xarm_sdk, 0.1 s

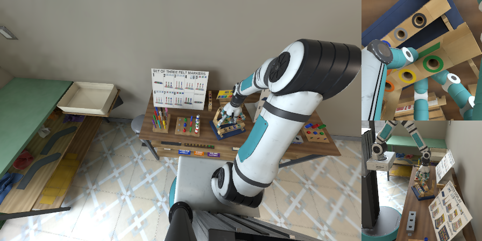R 477 -82 129, -9 -4 -100, 91 40 -10, 21, tips 0 -21 146, 90 -29 145, 11 14 145, -11 13 146, -100 -33 140. Base. Camera 10 193 844, 51 5 -86, 10 -99 0
arm.set_servo_cartesian([477.4, -82.4, 129.4, -174.3, 0.1, 113.9])
arm.set_gripper_position(112)
arm.move_thumb(0.0, -20.7, 145.9)
arm.move_index(89.5, -29.1, 144.9)
arm.move_middle(10.8, 13.7, 144.9)
arm.move_ring(-10.9, 13.1, 145.6)
arm.move_little(-99.7, -32.5, 140.1)
base.move(0.0, 0.0, 0.0)

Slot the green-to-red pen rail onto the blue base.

arm.set_servo_cartesian([478.4, -83.1, 127.6, -174.0, 0.8, 114.1])
arm.set_gripper_position(30)
arm.move_thumb(0.0, 1.4, 132.8)
arm.move_index(89.5, -29.0, 144.9)
arm.move_middle(13.1, -2.7, 137.2)
arm.move_ring(-12.8, -6.3, 136.2)
arm.move_little(-99.6, -32.4, 140.6)
